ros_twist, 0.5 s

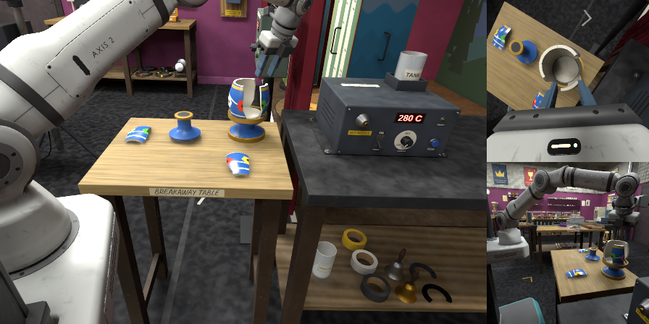R 511 -559 226, 32 21 -93, 36 -93 -8, 40. Camera -360 -228 465, 82 -26 -52, -28 -96 4

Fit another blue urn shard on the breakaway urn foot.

twist: {linear: {x: 0.002, y: 0.005, z: -0.014}, angular: {x: -0.23, y: 0.57, z: -1.13}}
gripper: {position: 0.030}
